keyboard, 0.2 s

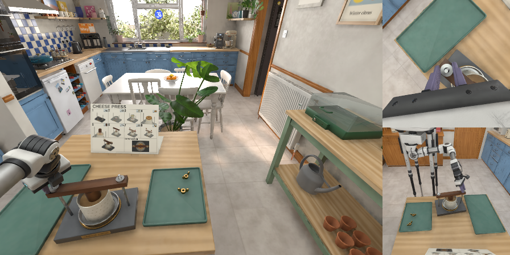R -481 482 385, -39 90 20, 45 -1 89, 28. Base. Camera 691, 0 53 85, 100 0 0

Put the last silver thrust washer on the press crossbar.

> z13
